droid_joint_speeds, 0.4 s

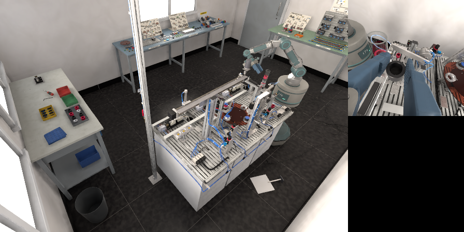R joints 43 36 79 37 106 43, 486 -226 1149, -2 82 -57, 100 2 -1, 37. Torso joints 188. Base. Camera 2384 669 2240, -45 -57 -68, -78 62 0

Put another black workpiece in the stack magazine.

[-0.05, -0.66, 0.63, 0.23, -0.20, 0.46, 0.69, 0.000, 0.000, 0.000, 0.000]
